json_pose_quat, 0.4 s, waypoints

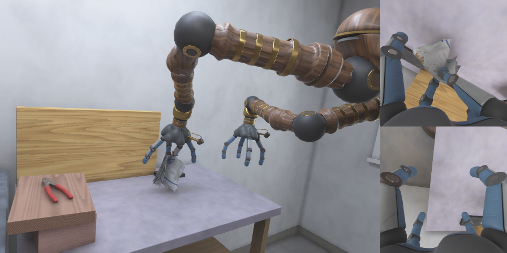R 629 43 1041, -5 11 -99, 56 82 6, 169, tips 0 -95 180, 94 0 179, 0 94 179, -94 0 179. L 703 424 1041, 28 -3 -96, -95 17 -28, 0, tips 0 1 179, 116 0 177, -2 -18 181, -115 0 177. Camera -236 1004 1385, 80 -57 -16, -56 -82 11
{"right": {"position": [0.629, 0.043, 1.041], "rotation": [0.038, -0.293, -0.954, -0.044], "gripper": 0.169, "thumb": [0.000, -0.095, 0.180], "index": [0.094, 0.000, 0.179], "middle": [0.000, 0.094, 0.179], "ring": [-0.094, 0.000, 0.179]}, "left": {"position": [0.703, 0.424, 1.041], "rotation": [0.097, -0.637, 0.758, -0.103], "gripper": 0.000, "thumb": [0.000, 0.001, 0.179], "index": [0.116, 0.000, 0.177], "middle": [-0.002, -0.018, 0.181], "ring": [-0.115, 0.000, 0.177]}}

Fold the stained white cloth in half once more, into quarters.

{"right": {"position": [0.656, 0.051, 1.053], "rotation": [0.099, -0.547, -0.826, -0.089], "gripper": 0.144, "thumb": [0.000, -0.085, 0.180], "index": [0.076, 0.000, 0.179], "middle": [0.000, 0.076, 0.179], "ring": [-0.076, 0.000, 0.179]}, "left": {"position": [0.717, 0.389, 1.067], "rotation": [0.054, -0.547, 0.831, -0.088], "thumb": [0.000, -0.032, 0.157], "middle": [0.000, 0.028, 0.144], "ring": [-0.116, 0.000, 0.177]}}
